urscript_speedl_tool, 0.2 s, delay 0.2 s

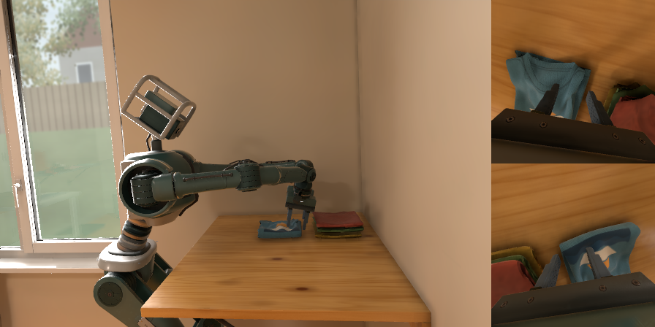R 173 401 1391, -19 97 16, -97 -21 12, 50. L 193 399 1534, -21 98 -2, 97 21 -15, 52. Base. Camera 451, -1 11 99, 100 6 0

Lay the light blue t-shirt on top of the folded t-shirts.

speedl(in_tool([0.005, -0.006, 0.024, 0.03, 0.01, 0.00]), a=5) # right
rq_move(139) # right
speedl(in_tool([-0.006, 0.007, 0.024, -0.08, 0.02, 0.00]), a=5) # left
rq_move(133) # left
set_base([0.000, 0.000, 0.00])
